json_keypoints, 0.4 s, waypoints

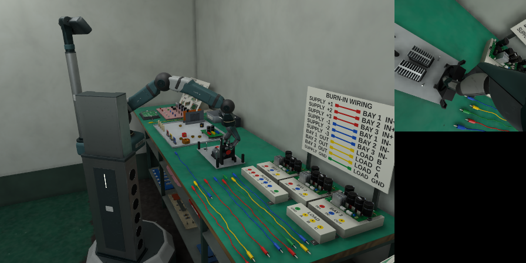R 114 -599 910, -23 44 -87, 33 -81 -49, 0, tips 58 48 114, 20 46 119, 6 35 74. Base. Camera -1328 -916 1527, 90 30 -33, 31 -95 -3
{"arm": {"points": [141.8, -651.5, 1014.5, 110.7, -591.0, 915.1, 117.3, -607.2, 905.2], "thumb": [58.1, 47.8, 113.7], "index": [19.5, 46.3, 118.9], "middle": [6.0, 34.6, 74.0]}, "base": [0.0, 0.0, 0.000]}

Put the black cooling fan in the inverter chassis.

{"arm": {"points": [142.5, -651.4, 1006.4, 111.6, -590.9, 907.0, 118.2, -607.0, 897.2], "thumb": [46.1, 54.8, 115.2], "index": [19.8, 42.1, 116.4], "middle": [6.0, 34.5, 74.0]}}
